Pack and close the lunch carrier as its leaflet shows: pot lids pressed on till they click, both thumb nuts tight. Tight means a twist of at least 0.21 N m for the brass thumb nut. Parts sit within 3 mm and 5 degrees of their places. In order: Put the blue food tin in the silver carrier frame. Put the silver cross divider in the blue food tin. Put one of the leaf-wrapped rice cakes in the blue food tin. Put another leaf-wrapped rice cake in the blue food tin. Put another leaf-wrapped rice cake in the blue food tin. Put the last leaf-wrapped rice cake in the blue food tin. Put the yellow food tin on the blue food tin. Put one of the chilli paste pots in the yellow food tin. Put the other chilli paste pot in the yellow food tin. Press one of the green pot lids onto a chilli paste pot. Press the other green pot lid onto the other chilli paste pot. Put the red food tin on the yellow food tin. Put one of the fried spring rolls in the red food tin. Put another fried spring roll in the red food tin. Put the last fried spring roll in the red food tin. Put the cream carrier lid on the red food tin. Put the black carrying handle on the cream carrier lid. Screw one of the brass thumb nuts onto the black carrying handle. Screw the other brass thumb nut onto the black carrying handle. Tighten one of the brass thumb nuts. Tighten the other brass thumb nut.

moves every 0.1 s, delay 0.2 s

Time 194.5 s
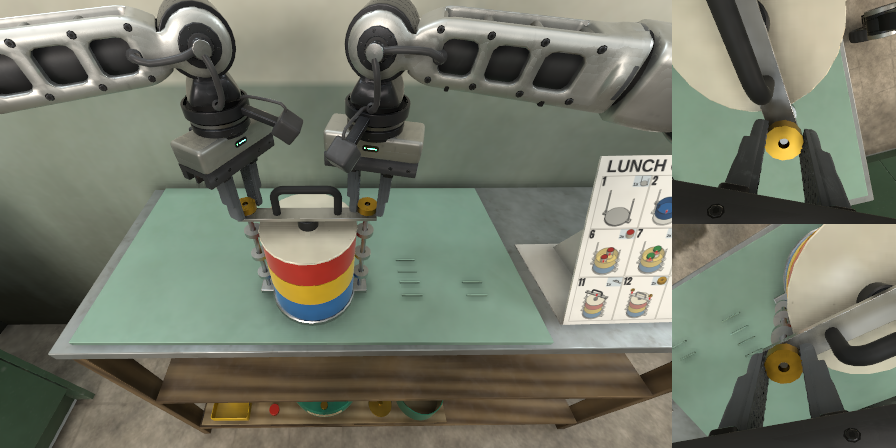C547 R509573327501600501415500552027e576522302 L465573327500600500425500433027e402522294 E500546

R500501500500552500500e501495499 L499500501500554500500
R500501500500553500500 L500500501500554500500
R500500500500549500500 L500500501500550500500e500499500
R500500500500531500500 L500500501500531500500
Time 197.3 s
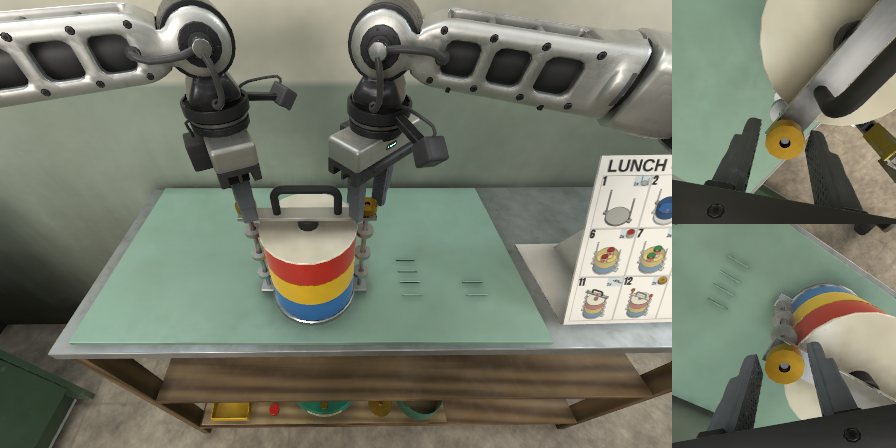C547 R509573327499600500451500413038e577525302 L465573327500600500568500426038e402519293 E500546

R500500500500448500500 L500500500500447500500
R500501500500448500500 L500500500500448500500
R500500500500447500500 L500500500500448500500
R500500500500447500500 L500500500500447500500e500495499
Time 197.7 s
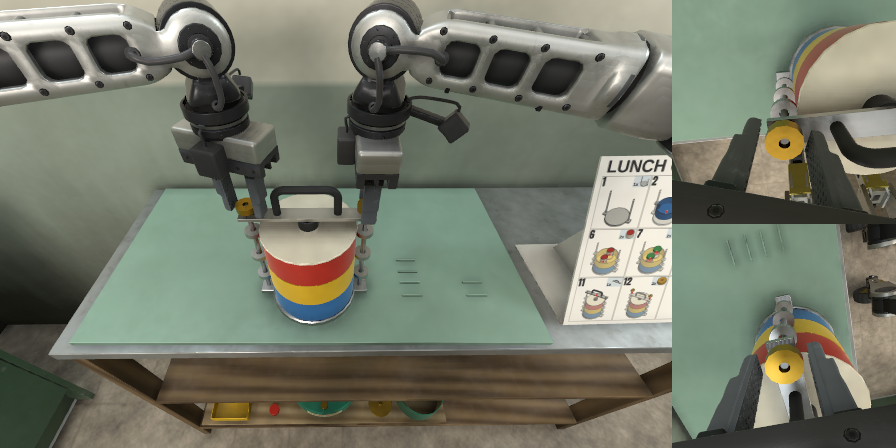C547 R509574327499600500518500402038e577525302 L465573328500600499599500486038e402519293 E500546

R500500500500448500500 L500500500500447500500
R500500500500448500500 L500500500500448500500
R500500500500448500500 L500500500500448500500
R500500500500451500500 L500500500500451500500e501493499
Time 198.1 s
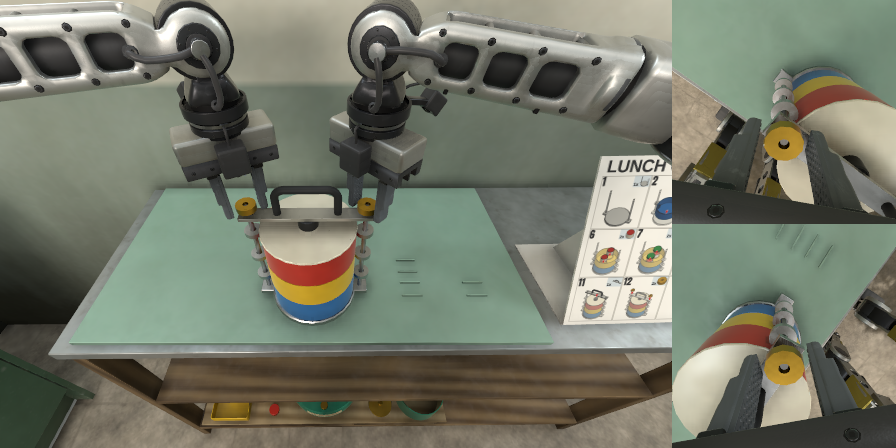C547 R509574327500600500582500443038e576526302 L465573328501600500580500560038e402517293 E500546

R500500500500469500500 L500500500500469500500
R500500500500489500500
hold
hold
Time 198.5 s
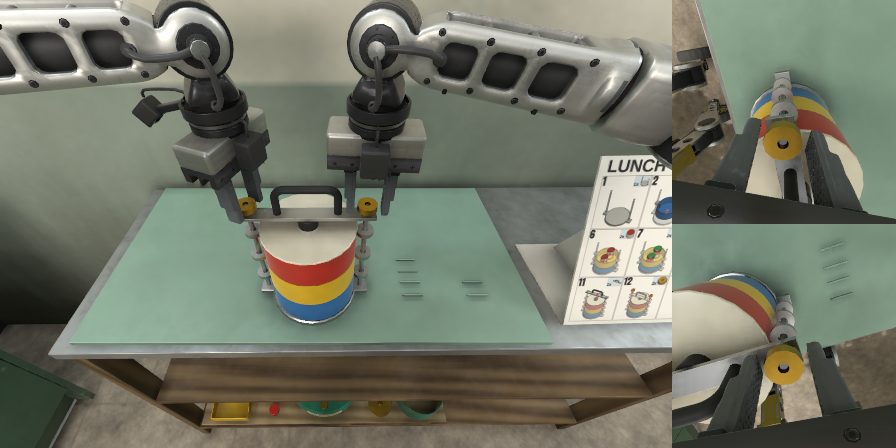C547 R509573327500600499600500496038e576526302 L465573328501600500535500594038e402515292 E500546

R500500500500500500486 L500500500500500500486
hold
hold
R500500500500500500495 L500500500500500500495
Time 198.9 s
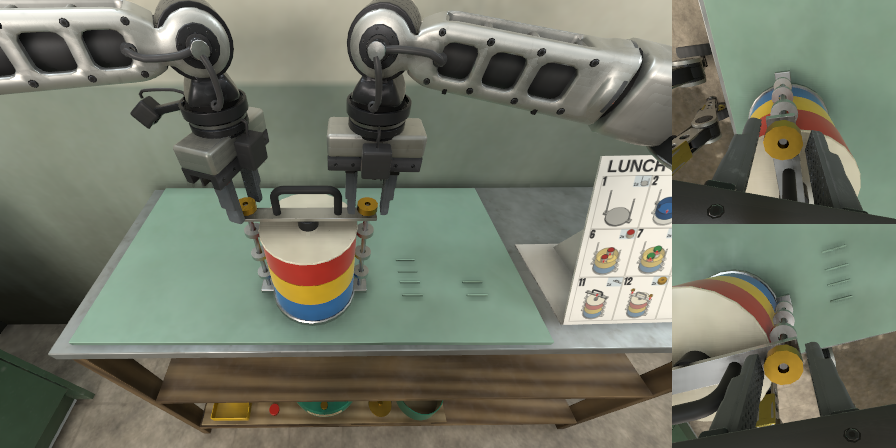C547 R509573327500600499600500497027e576526302 L465573327501600500535500594027e402515292 E500546

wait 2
R500500500500512500500 L500500500500512500500
R500500500500533500500 L500500500500533500500
R500500500500547500500 L500500500500547500500
R500500500500552500500 L500500500500551500500
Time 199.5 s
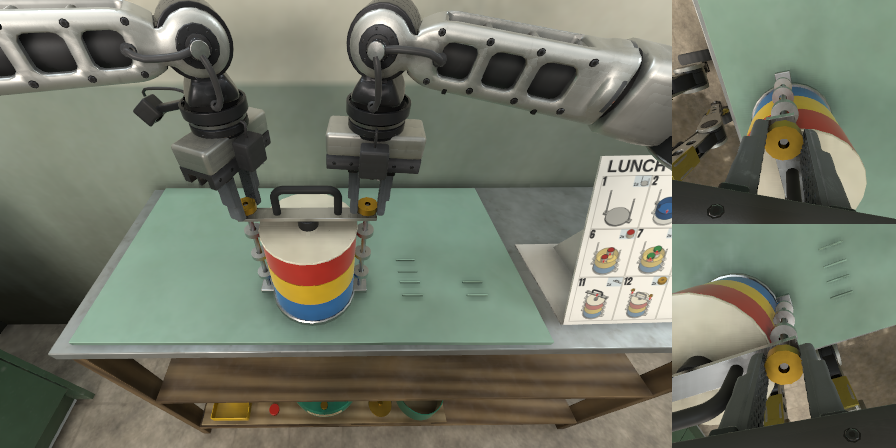C547 R509573327500600499597500474027e576526302 L465573327501600500555500584027e402516292 E500546

R500500500500553500500e502494499 L500500500500552500500
R500500500500553500500 L500500500500553500500
R500500500500552500500 L500500500500553500500
R500500500500552500500 L500500500500553500500
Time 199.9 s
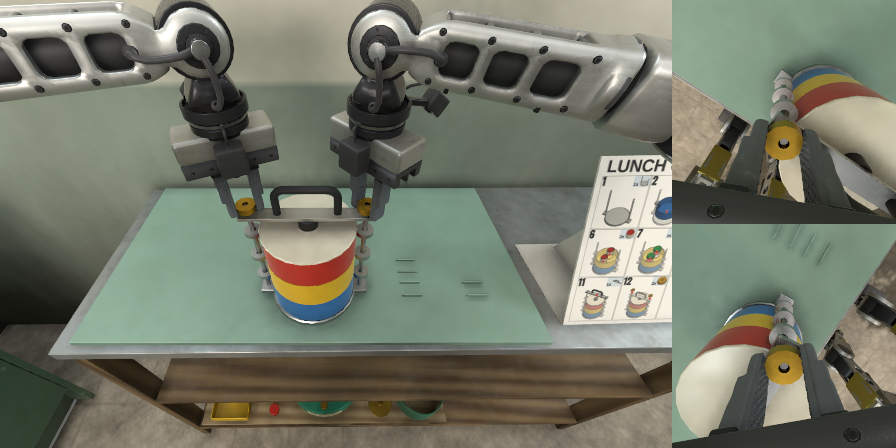C547 R509574327499600500542500409027e577525302 L465573328500600500599500511027e402518293 E500546

R500500500500553500500 L500500500500552500500
R500500500500553500500 L500500500500552500500e500500500
R500500500500552500500 L500500500500553500500
R500500501500552500500 L499500500500553500500
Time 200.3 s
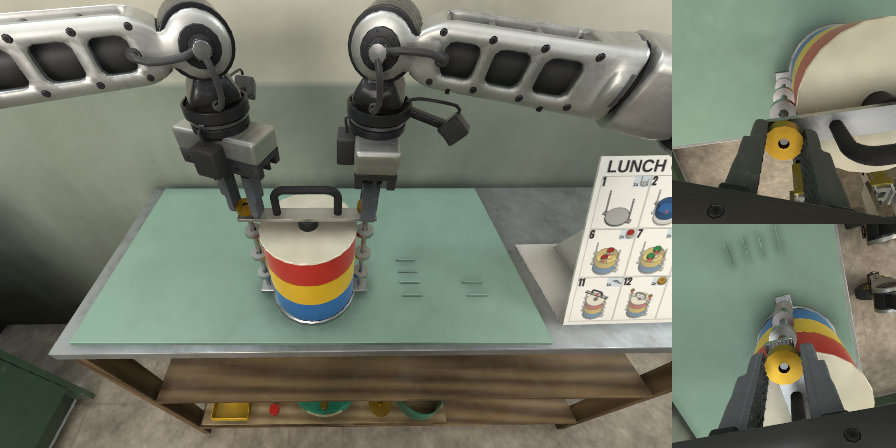C547 R509574327499600500475500403027e577524302 L465573328500600499584500446027e402519293 E500546

R500500501500553500500 L499500500500552500500
R500500501500553500500 L499500500500552500500
R500500501500553500500 L499500500500553500500
R500500501500553500500 L499500500500553500500e500500500
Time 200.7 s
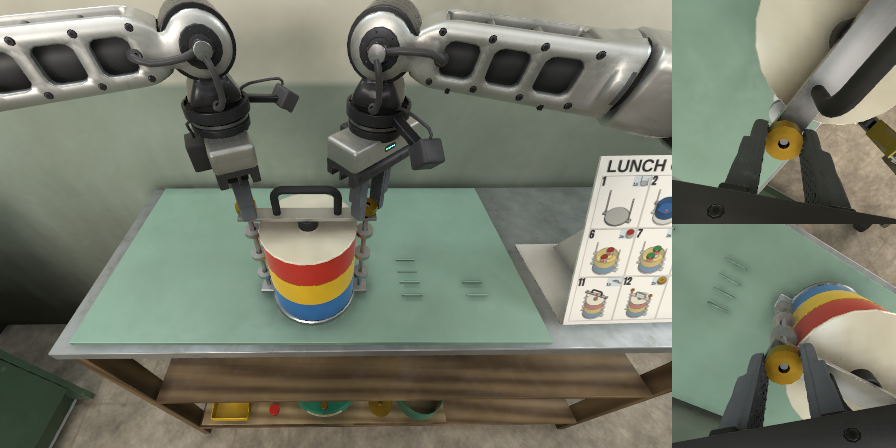C547 R509574327500600501409500458027e577524302 L465573327500600500512500401027e402521294 E500546

R500500501500552500500 L499500500500552500500
R500500501500552500500 L499500500500552500500
R500500501500553500500 L499500501500553500500
R501500501500553500500 L499500501500553500500
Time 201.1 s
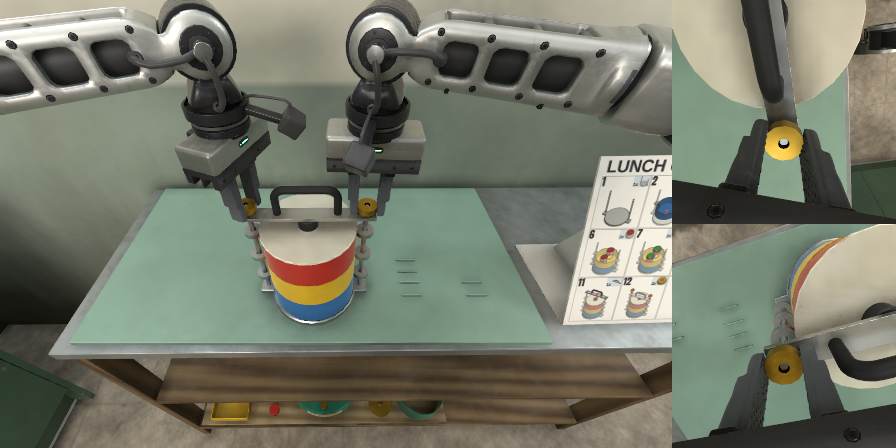C547 R509574327500600501403500525027e576523302 L465574327500600500446500416027e402522294 E500546

R501500501500553500500 L499500501500552500500
R501500501500553500500e498494500 L499500501500552500500
R501500501500552500500 L499500501500552500500e499498499
R501500500500552499500 L500500501500553500500
